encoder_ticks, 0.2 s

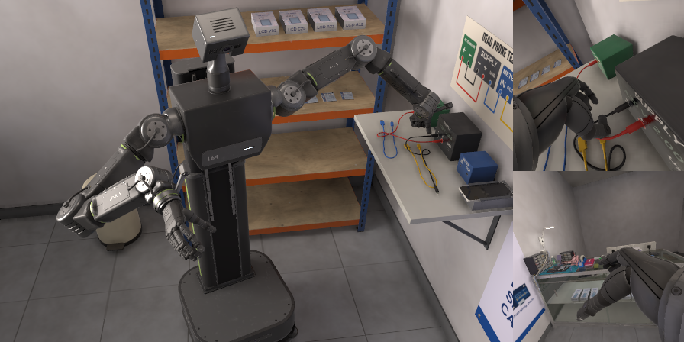R joints 31 57 -15 138 31 -67 98, 518 -205 296, 60 61 -52, 80 -52 30, 81, tips 13 -10 103, 18 89 104, 3 90 105, -11 90 102, -24 88 86. L joints 41 113 -89 78 80 -63 147, 99 784 60, 15 27 -95, 95 -29 7, 13, tips 14 -21 91, 14 -58 91, 6 -37 59, -9 -34 53, -18 -33 47. Torso joints 714. Base. Camera 1234 -361 1026, -74 29 -60, 39 92 -4
2400,2696,1882,3614,2403,1290,3165,81,13,-10,103,18,89,104,3,90,105,-11,90,102,-24,88,86,2517,3333,1040,2935,2959,1331,3718,13,14,-21,91,14,-58,91,6,-37,59,-9,-34,53,-18,-33,47,714,0,0,2048

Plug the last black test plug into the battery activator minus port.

2399,2696,1882,3614,2404,1291,3165,81,13,-10,103,18,89,104,3,90,105,-11,90,102,-24,88,86,2497,3339,1059,2966,2927,1295,3741,14,14,-21,91,14,-58,91,6,-36,62,-9,-34,55,-18,-33,49,714,0,0,2048
